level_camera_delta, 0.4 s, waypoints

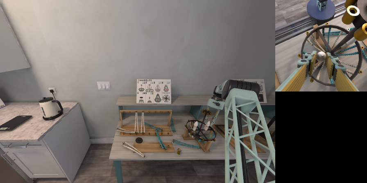R 722 682 712, -27 90 -34, -80 -2 60, 30. Base. Camera 881, 0 42 91, 100 0 0

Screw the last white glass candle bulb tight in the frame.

R503500495499583499496 B500500500
